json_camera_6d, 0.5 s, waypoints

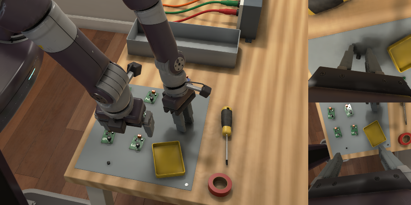R -59 58 907, 12 42 90, 97 14 -20, 94. L 92 62 1149, 23 77 59, -58 59 -55, 32. Camera 890, -2 -69 -72
{"right": {"position": [-0.059, 0.058, 0.907], "rotation": [0.205, -0.896, 0.393, 0.971, 0.137, -0.196], "gripper": 0.094}, "left": {"position": [0.092, 0.062, 1.149], "rotation": [0.780, 0.221, -0.585, -0.584, 0.594, -0.554], "gripper": 0.032}}

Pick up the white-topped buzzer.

{"right": {"position": [-0.060, 0.057, 0.907], "rotation": [0.206, -0.896, 0.393, 0.971, 0.136, -0.197], "gripper": 0.094}, "left": {"position": [0.094, 0.060, 1.147], "rotation": [0.780, 0.216, -0.587, -0.582, 0.596, -0.554], "gripper": 0.020}}
